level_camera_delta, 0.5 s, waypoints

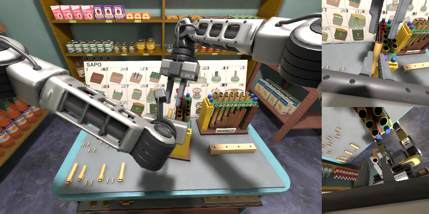R 38 260 352, -19 86 -48, 87 -7 -49, 25. L 25 309 318, 18 51 84, 97 7 -25, 14. Base. Head 0 39. Camera 553, 0 63 78, 100 0 0

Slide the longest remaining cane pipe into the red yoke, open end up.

R494527484500500500500 L500500500500500500496 B500500500
